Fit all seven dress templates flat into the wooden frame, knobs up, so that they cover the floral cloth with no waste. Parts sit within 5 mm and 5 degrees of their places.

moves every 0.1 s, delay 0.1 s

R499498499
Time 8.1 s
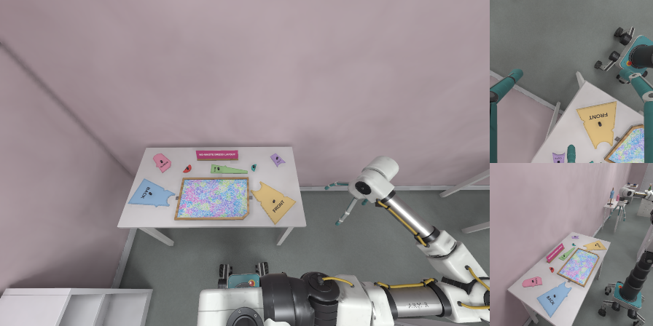C556 R613702329500600500400500497175t500404700i583548700m417548700e647645245

hold
Re500503498
R498498499e500508499
R498498499e500515501
Re500521503
Re500525504
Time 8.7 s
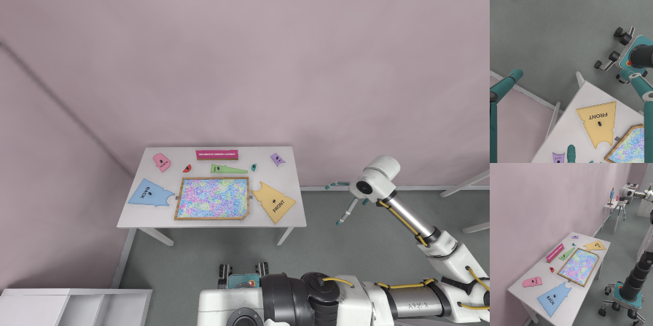C556 R613700328500600500400500497175t500404700i583548700m417548700e647645245

Re500529506
Re500531507
Re500531509
Re500529509
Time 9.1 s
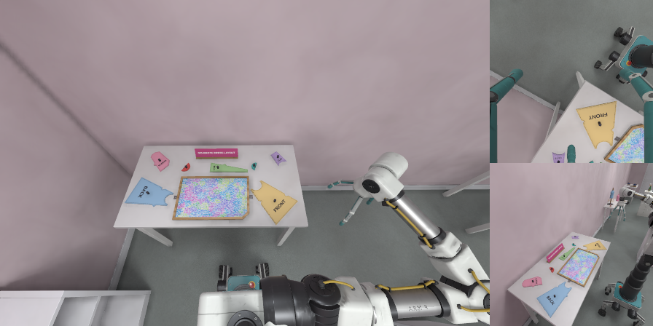C556 R613693326500600500400500497175t500404700i583548700m417548700e647646245

Re500524507
R499499499e500518505
Re500510502
hold
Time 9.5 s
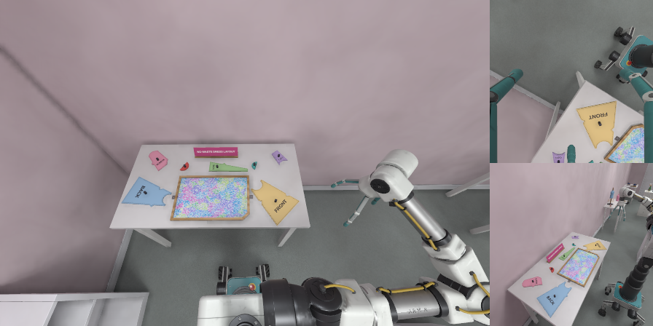C556 R613686323500600500400500497175t500404700i583548700m417548700e647649245

hold
hold
hold
B502504506
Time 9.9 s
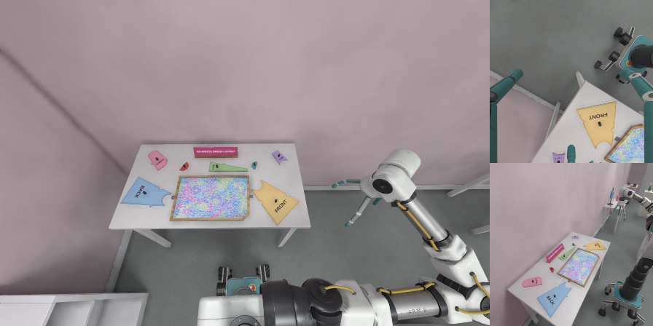C556 R613685322500600500400500497175t500404700i583548700m417548700e647649245

B508514519
B515527535
B520540551
B524550563
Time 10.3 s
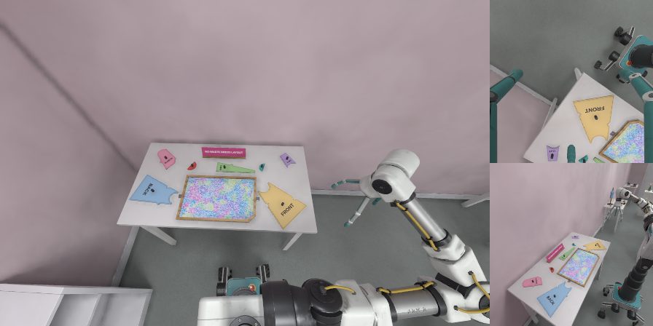C556 R610686322499600500400499497175t500404700i583548700m417548700e644650243

B527556570
R493496500 B528556572
B527553569
B524546562
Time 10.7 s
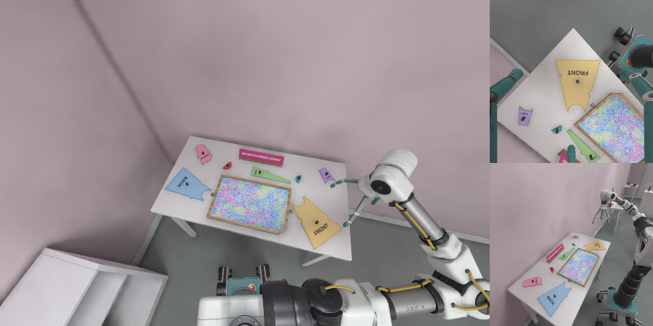C556 R611685322501600500400501497175t500404700i583548700m417548700e649651242

B519536550
B513524535
B506512518
hold
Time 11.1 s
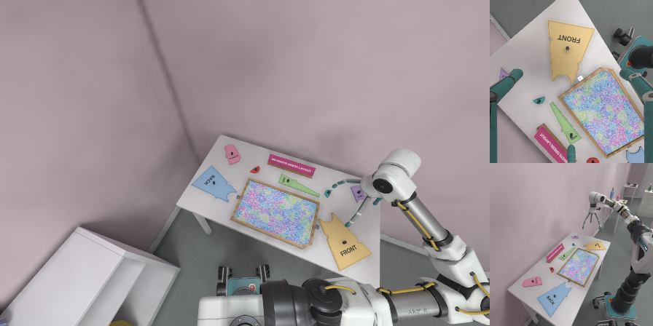C556 R616685322501600499400501497175t500404700i583548700m417548700e652649243

hold
hold
hold
hold
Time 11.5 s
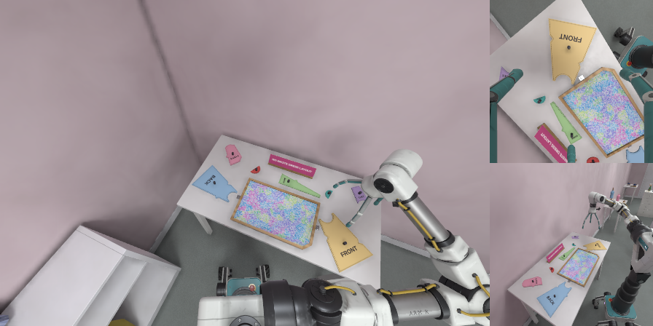C556 R615686322500600500400500497175t500404700i583548700m417548700e647648244

hold
hold
hold
hold
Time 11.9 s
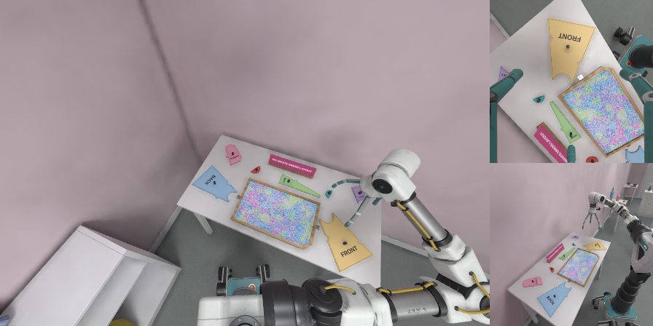C556 R613685322500600500400500497175t500404700i583548700m417548700e647649246

R499499499
hold
hold
R496498503t500502500i499499500m501499500
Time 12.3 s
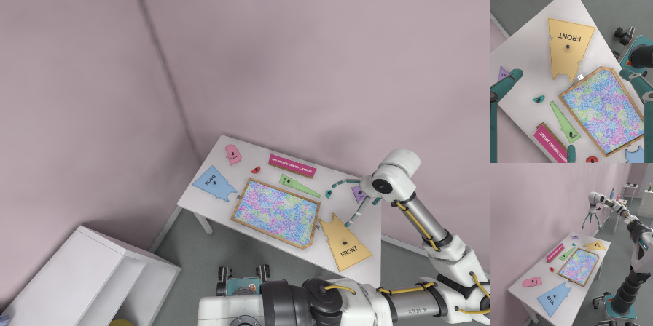C556 R613685322500600500400500497175t500404700i583548700m417548700e647649246

R494499507500499500500t500507500i494497500m506497500
R491502512500498500500t500512500i490494500m510494500
R488506516500497500500t500511500i490495500m510495500
R486509519500497500500t500511500i491495500m509495500
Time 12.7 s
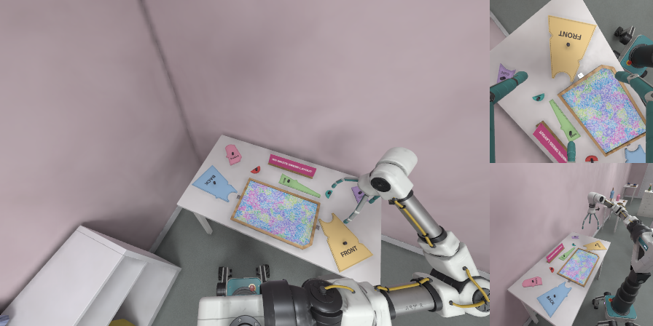C556 R612686324500600500400500496158t500415700i574543700m426543700e647652249

R480517527500496500500t500511500i491495500m509495500e496511528
R474527538500494500500t500511500i491494500m509494500e492513536
R468540548500493499500t500511500i491494500m509494500
R464552554501492499500t500511500i491494500m509494500e485525547
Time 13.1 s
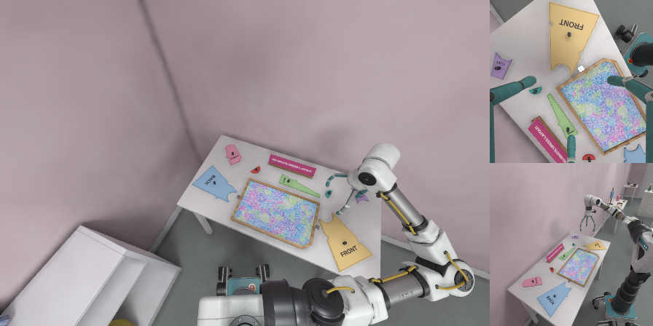C556 R607692334500600500400500491130t500429700i562536700m438536700e645658259

R462559557501491500500t500511500i490495500m510495500e481527549
R462562557501491500500t500511500i490495500m510495500e479529546
R462563557501491500500t500511500i490495500m510495500
R462564558501491500500t500511500i490494500m510494500
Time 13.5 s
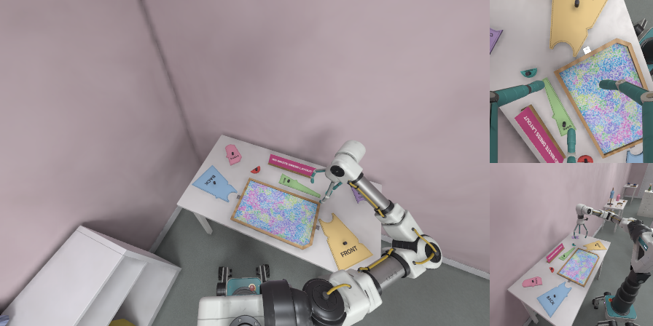C556 R596709351500600499402500482101t500444700i550529700m450529700e640666274

R462565558501491500500t500512500i490494500m510494500
R462565557501491500500t500512500i490494500m510494500
R462564556502492499500t500512500i490494500m510494500
R463562555502492499500t500512500i489494500m511494500
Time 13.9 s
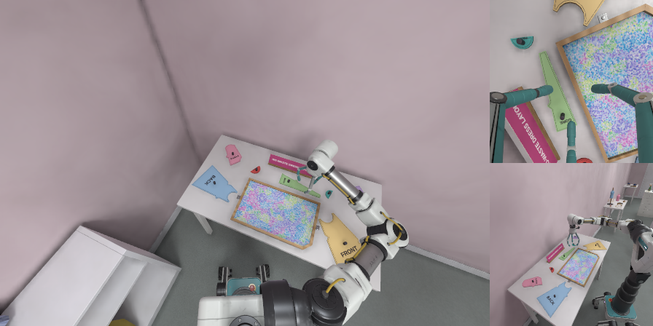C556 R585729368499600499404499473070t500460700i537521700m463521700e630677289

R466557550502492499500t500513500i489494500m511494500
R471549544501493500500t500506500i489494500m511494500
R477538534501495500500t500506500i495497500m505497500
R484526524501496500500t500502499m501499499
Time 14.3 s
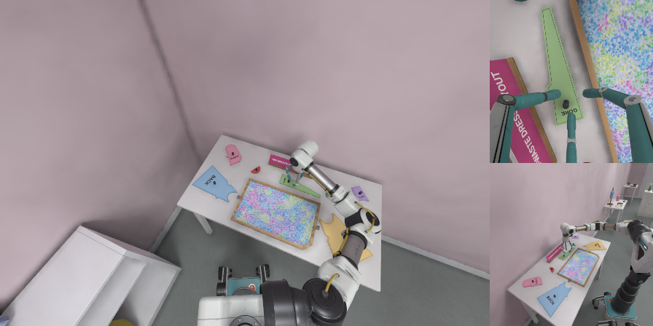C556 R575747384500600499406500465041t500473700i523514700m477514700e617686301

R490515514t500511497i489494496m511494496
Rt500501500i499499500m501499500
Rt500506499i492495498m508495499
Rt500496502i504502502m497502502
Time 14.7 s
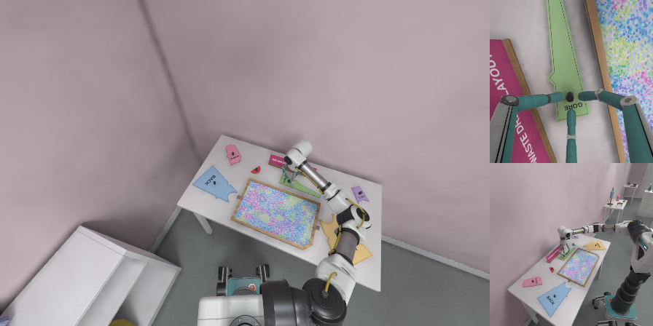C556 R572752389500600499407500463029t500480699i518510699m482511698e611689306

Rt500496501
hold
Rm498501500
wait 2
R498497498
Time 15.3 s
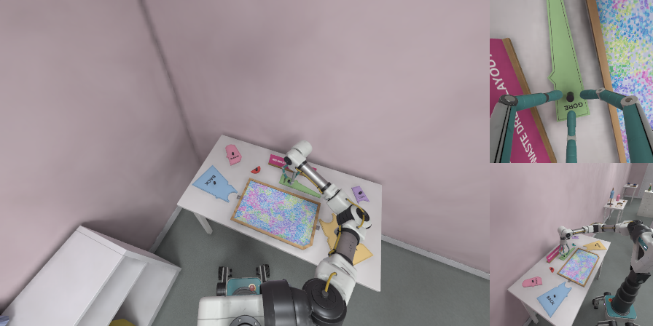C556 R572753389500600500407500463034t500476700i520512700m480512699e611689306

hold
hold
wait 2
R499503500t500504500i497498500m502498500
R499509501t500504499i495497498m504497499
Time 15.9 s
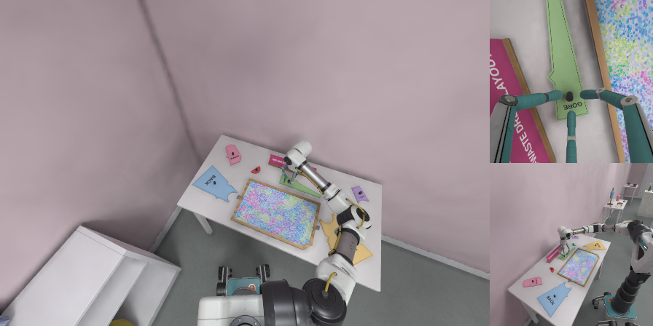C556 R572752389500600500407500463034t500476700i520512700m480512699e611689306

R499515501t500515495i481489493m518490494
R499518501501500500500t500502500i499499500m502499500
R499515500t500508498i491495497m509495497
R499511499t500494503i508505504m492504504
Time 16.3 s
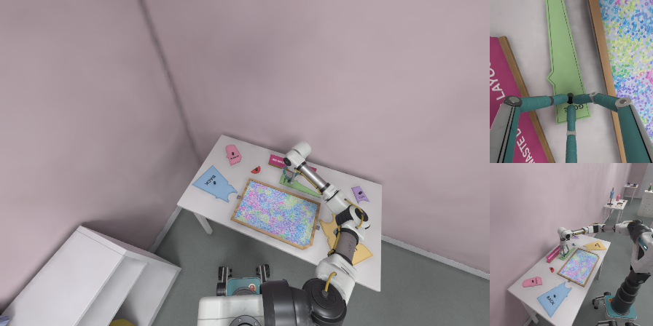C556 R572756389500600500407500463009t500487697i508505696m491505696e611690306

R499506499
Rt500494502i508504503m493504503
Rt500498500i503501500m498502500
hold
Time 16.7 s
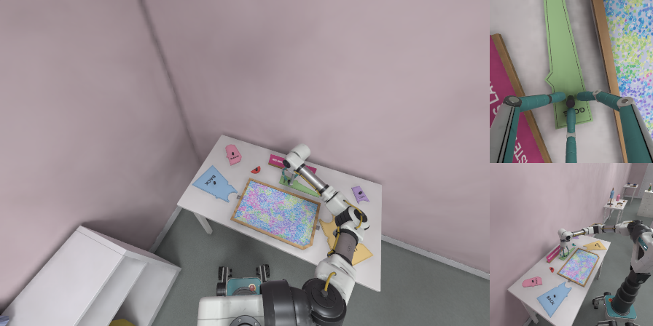C556 R572759389500600500407500463025t500481700i516509700m483509700e611691305

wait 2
Rt500503500i498499500m502498500
Rt500505500i496498500m504497500
Rt500505500m504497500
Rt500505500i496498500m505498500
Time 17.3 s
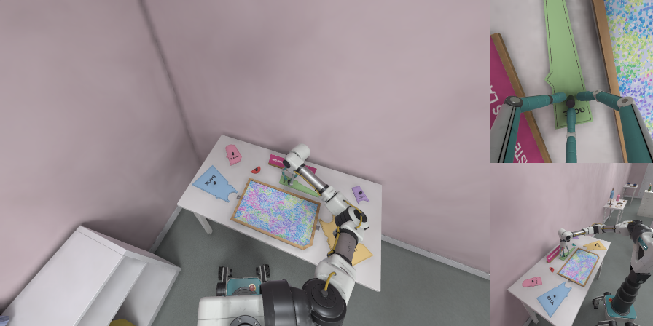C556 R572759389500600501407500463019t500485699i514508699m486508700e611691305

Rt500501500i499500500m501500500
Rt500505498i493496498m507496497
Rt500511496i486492495m514491494
Rt500510497i488493496m512493496
Rt500511497i487493495m514492495
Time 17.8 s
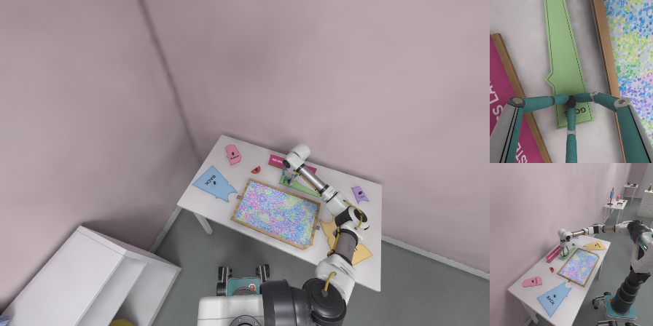C556 R572759389500600501407500463010t500489699i510506699m490506699e611691305

R499496499500500499500t500511496i486492494m515491494
R498493499499500498500t500511496i485491494
R497486499499501497500
R494480499498502496500t500512496m516490493
R489474497497507494500
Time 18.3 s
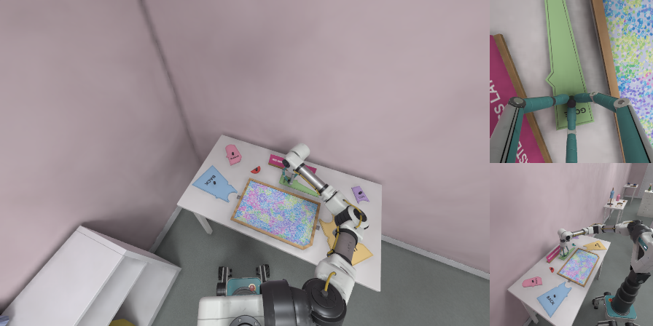C556 R572758389501600500407501463010t500489699i510506699m490506699e610691306

R481471495496513493500i483490493m517489493e484489518
R470472493496522493500t500515494i481489491m518488492e480489520
R459477490496530495500i480489491m519488492e480485521
R450484488497538497500e482481520
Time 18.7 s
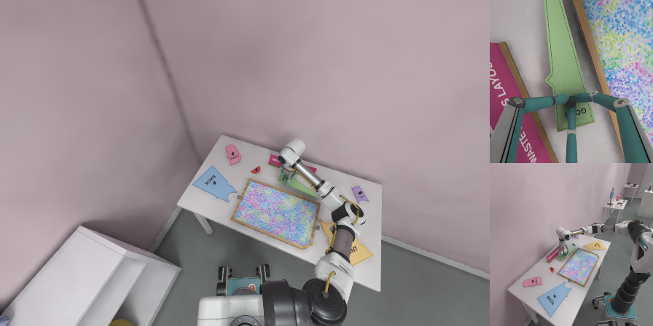C556 R568751388507600496404506473009t500489699i510506699m491506699e606688310

R444490485498544498500e484478518
R442494484499547499500t500516494i480488490m520487491e483485516
R440497483499549500500e480496513
R440498482498549500500e480499511
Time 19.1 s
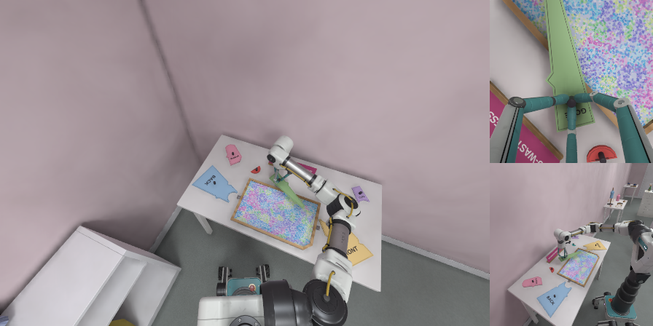C556 R552747384507599491401508514009t500489699i510506699m491506698e601682316

R439499482498549500500e479499511
R441502483498549500500e479501510
R442506483498547500500
R448511485497543501500
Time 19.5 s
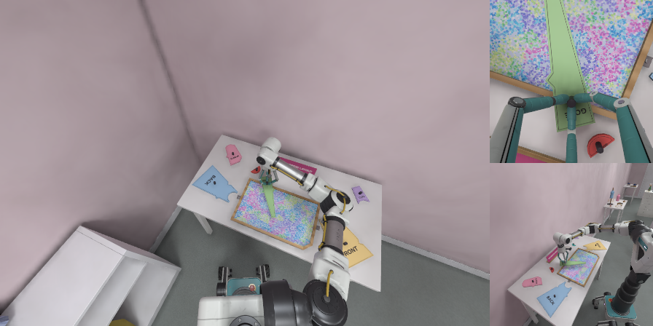C556 R534747379501599487421509561009t500489699i510506699m491506698e594682320

R456514487497536501500
R467513490498528501500
R477510493499519500500
R486506495499511500500
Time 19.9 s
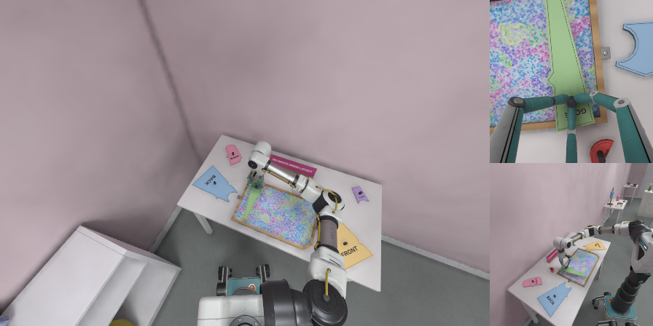C556 R520751375495599485452511587009t500489699i510506699m491506698e589686321

hold
hold
hold
hold
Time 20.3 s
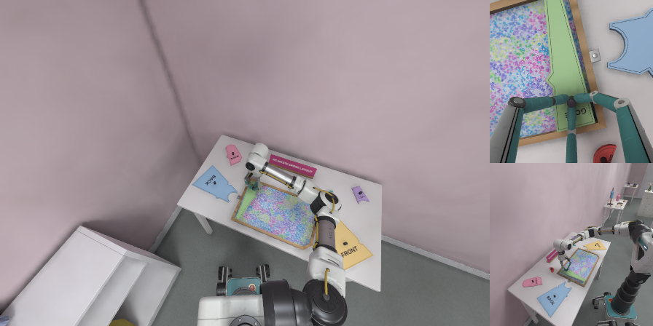C556 R516753374494599485461511591009t500489699i510506699m491506698e587688321

R501499498502501500500
R502500497503503500500
R502503497
R501507498502502500500
R500509499
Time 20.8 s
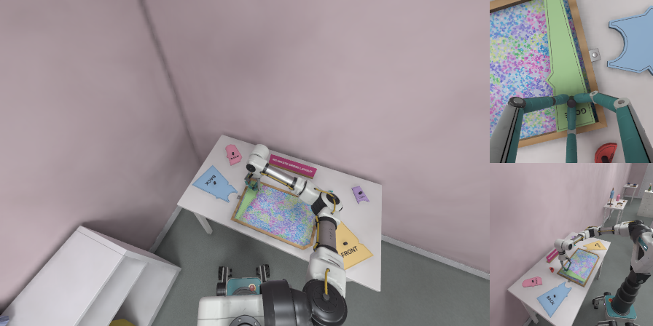C556 R517753374493599487462509592009t500489699i510506699m491506698e589689321

R499509499
R498506501
R496502503
R494500505
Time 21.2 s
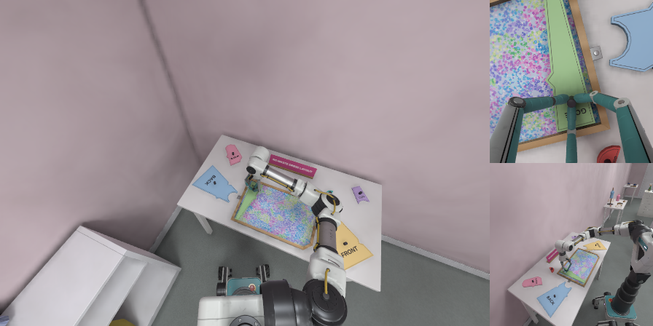C556 R517756374493599488463509593009t500489699i510506699m491506698e589690320

R493499506i479488490m519486491
R495499506
R496499505501500499500
R497499503502500499500
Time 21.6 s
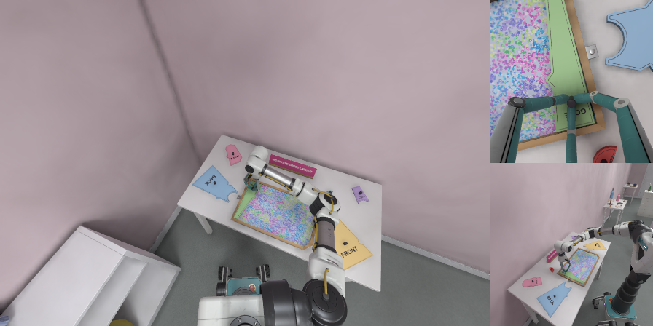C556 R516757376493599488463509593009t500489699i510506699m490506698e586690321

R498500500503500499500
R498500499503500499500
R499501498503500499500m519488492
R499501498503500499500
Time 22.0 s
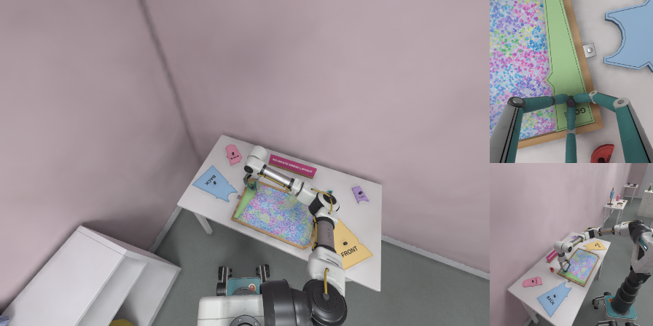C556 R515757377494599490463507593009t500488699i510505698m491505698e586690321

hold
R499500498
hold
hold
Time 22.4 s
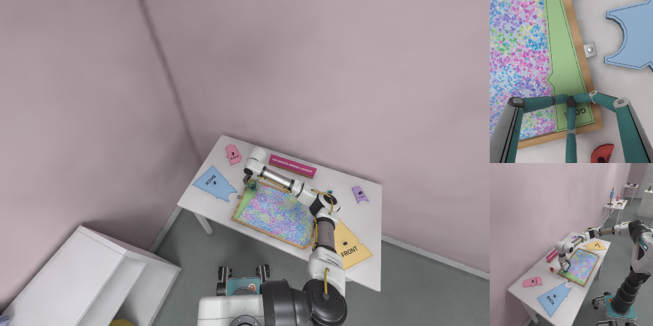C556 R515758377495600493463505593009t500488699i510505698m491505698e587691321

hold
Rt500509497i489494496m510494496
Rt500499500i500499500m501500500
Ri501500500m499500500
Rt500499500i501501500m499500500
Rt500498500i501501500m498501500
Rt500498500i502501500m498501500
Rt500491500i507505500m492505500
Ri507505500
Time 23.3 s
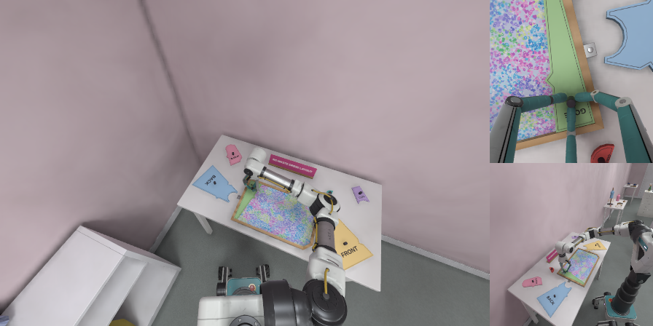C556 R515758376495600493463505593017t500484699i513507699m487507699e587691320

R500498499i506504500
hold
R500497499
R499495499
